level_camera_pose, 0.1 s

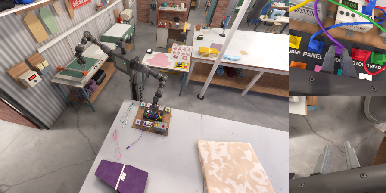R -917 1121 1572, 0 100 -1, 100 0 9, 27. L 94 1419 927, -15 79 -59, -96 1 26, 14. Base. Camera 2391, -1 75 66, 100 1 0
R271780643500600499600500509027 L523855482485579441404501526014 B500500500

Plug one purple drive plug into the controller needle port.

R271780642500600499600500509027 L524858482485581443404500527000
